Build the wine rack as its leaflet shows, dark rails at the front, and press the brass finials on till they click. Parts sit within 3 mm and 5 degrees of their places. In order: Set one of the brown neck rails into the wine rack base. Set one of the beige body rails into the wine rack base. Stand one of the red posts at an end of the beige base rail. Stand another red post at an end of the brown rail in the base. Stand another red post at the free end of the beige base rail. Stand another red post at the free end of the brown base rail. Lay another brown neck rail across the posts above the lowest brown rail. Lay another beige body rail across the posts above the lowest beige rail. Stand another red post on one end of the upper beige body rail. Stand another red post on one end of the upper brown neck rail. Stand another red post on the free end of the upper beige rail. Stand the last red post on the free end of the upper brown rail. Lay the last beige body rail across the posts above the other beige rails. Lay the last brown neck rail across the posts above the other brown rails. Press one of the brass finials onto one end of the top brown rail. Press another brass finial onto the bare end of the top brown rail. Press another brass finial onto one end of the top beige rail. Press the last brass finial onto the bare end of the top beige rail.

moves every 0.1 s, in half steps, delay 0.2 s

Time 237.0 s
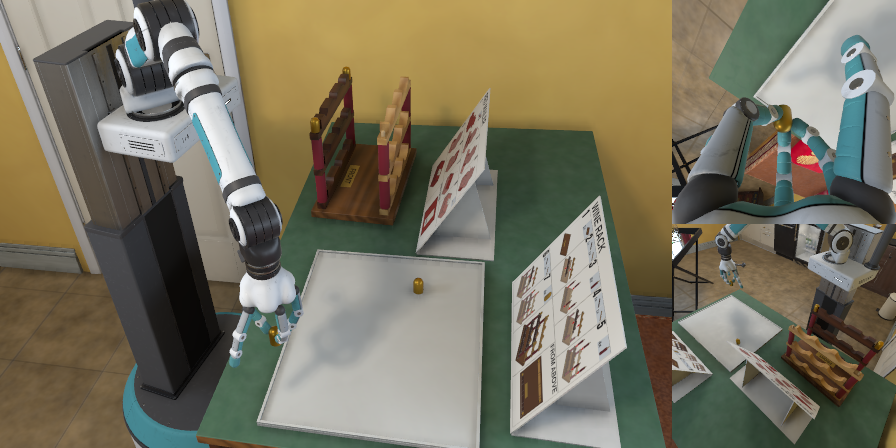C537 R460712460500600499591500459017t500484645i592470644m509513646r490515646l408470644e419595533

R531448594502496500500
R535458599
R537466603500496500500
R536472605500496500500
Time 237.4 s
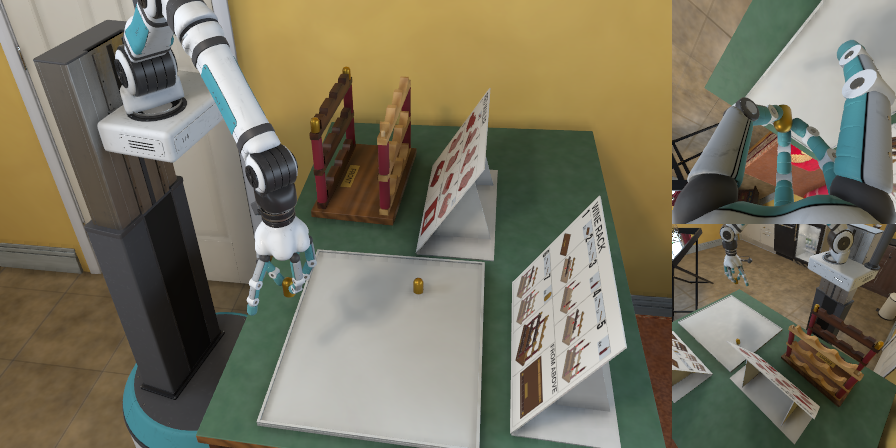C537 R467699479500600500592500461017t500484645i589471645m509513646r490515646l411471645e419579546

R534476605502496500500
R535478603502496500500
R537478603500496500500
R537478603500494500500
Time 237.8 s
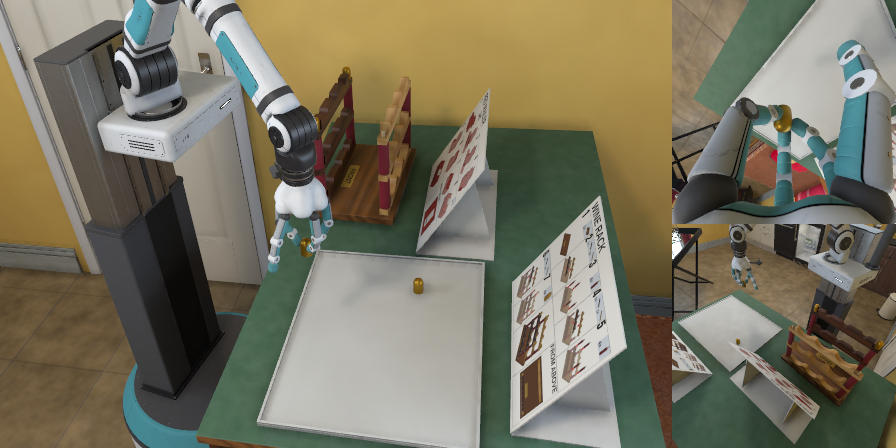C537 R475694502500600499593500463017t500484645i589471645m509513646r490515646l411471645e420570560

R534480605
R535480603502496498500
R537478603502494498500
R535478603502494500500
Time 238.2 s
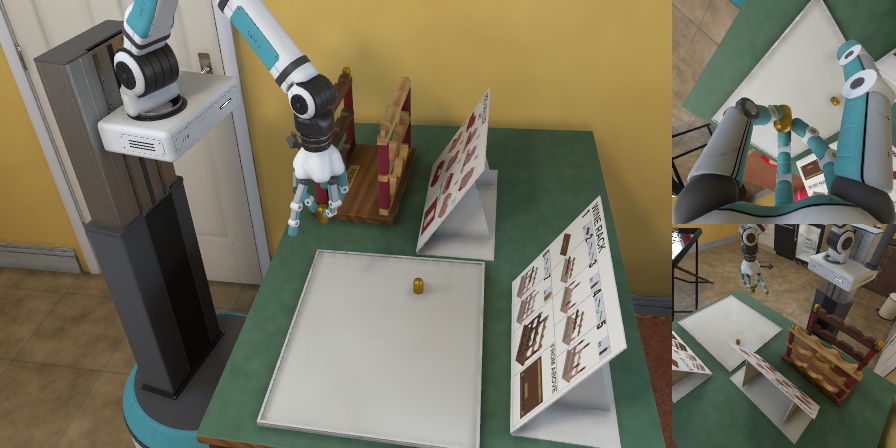C537 R483690521500600499594500466017t500484645i589471645m509513646r490515646l411471645e420564571

R535480603502496500500
R535478603502496498500
R535478603502494498500
R535478603500494500500
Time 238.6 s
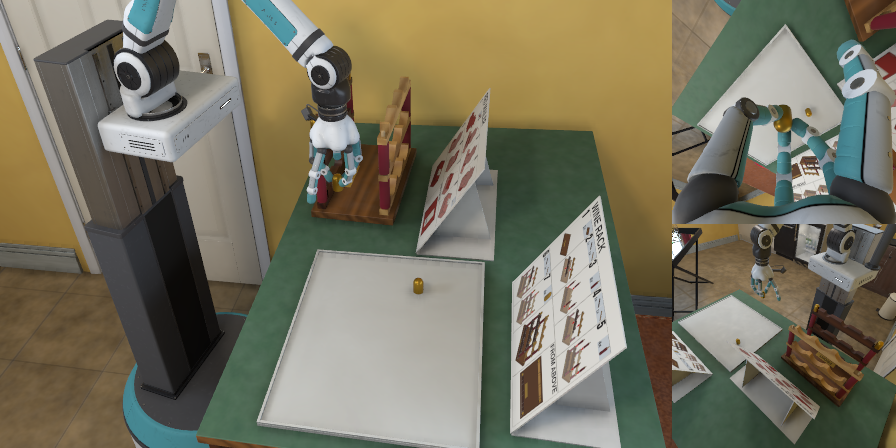C537 R492685546500600499595500470017t500484645i589471645m509513646r490515646l411471645e420561582

R535480603500494500500
R537478601
R535478601502494500500
R535478601502494500500
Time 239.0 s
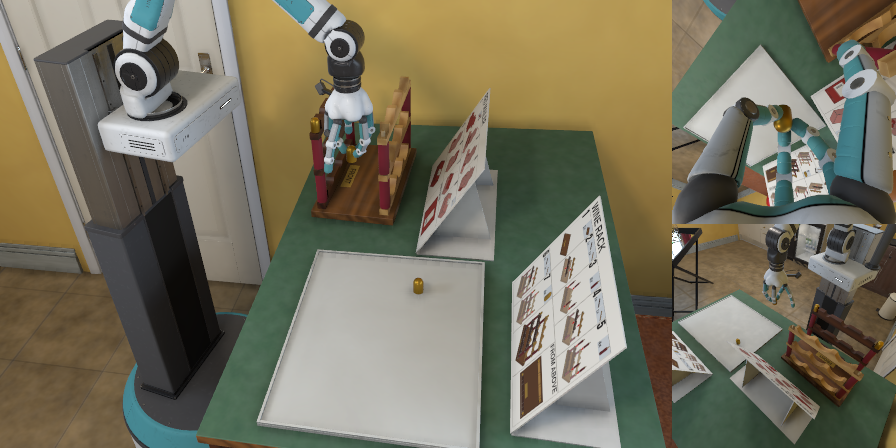C537 R500681569500600499597500474017t500484645i589471645m509513646r490515646l411471645e420559590

R535478601502494498500t500530477m481477479r518474478
R535478603
R535480603502496498500
R535480601500494500500
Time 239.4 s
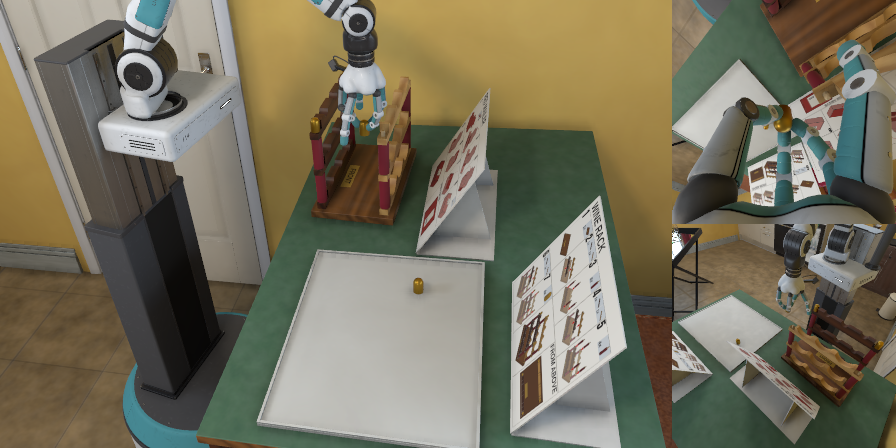C537 R508677591500600499598500478017t500484645i589471645m509513646r490514646l411471645e422559597

R535478601500494500500
R535478601
R533478600502496498500
R535478603502494498500
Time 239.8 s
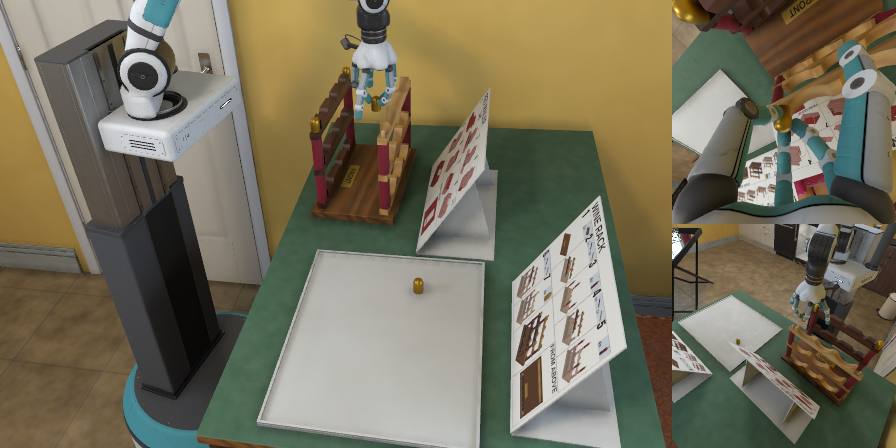C537 R517673614500600499598500481017t500484645i589471645m509513646r490514646l411471645e426562605

R535478603
R535480601500496500500
R535482601500496500500
R535484603502496500500
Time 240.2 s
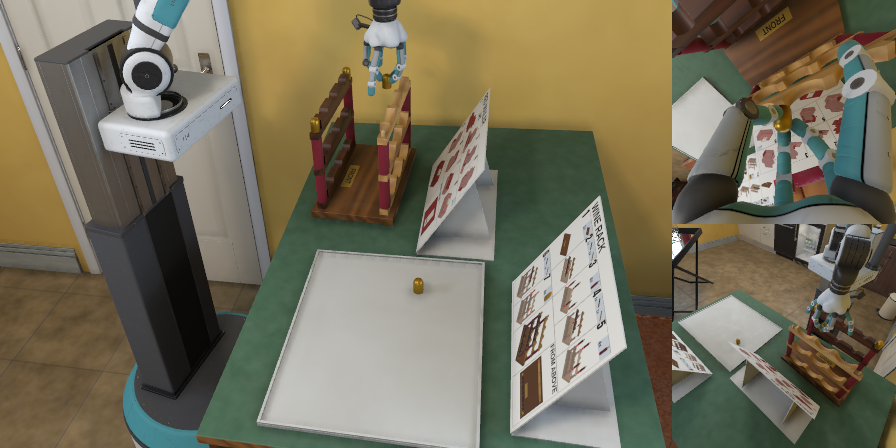C537 R525668636500600499599499484017t500484645i589471645m509513646r490514646l411471645e432566613

R533488602502496498500
R535494603500496498500
R535502601
R531518594502498500500
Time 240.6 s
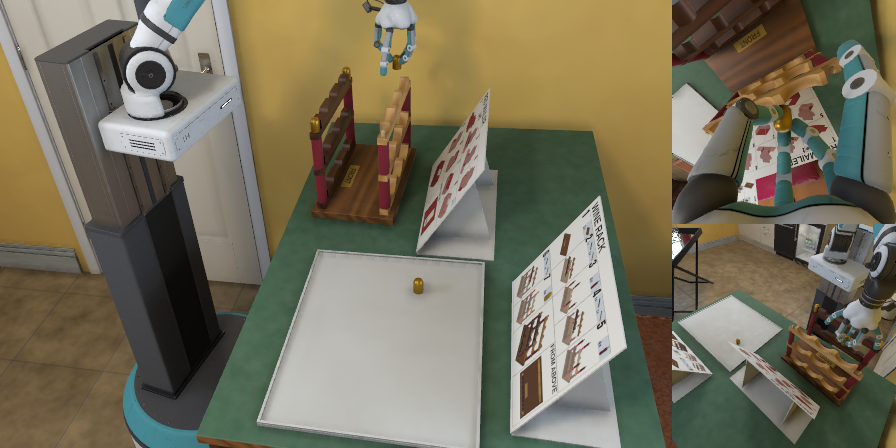C537 R533666659501600499599499487017t500484645i589471645m509513646r490514646l411471645e440574622

R527532582502498500500
R516540550
R505538523
R498520504r519474477
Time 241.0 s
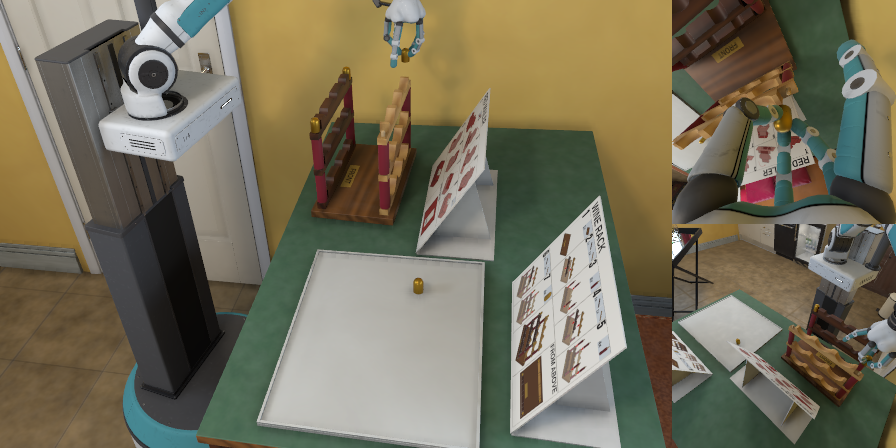C537 R540671678500600499599500489017t500484645i589471645m509513646r490514646l411471645e449589633

hold
hold
R496498498500498498500
hold
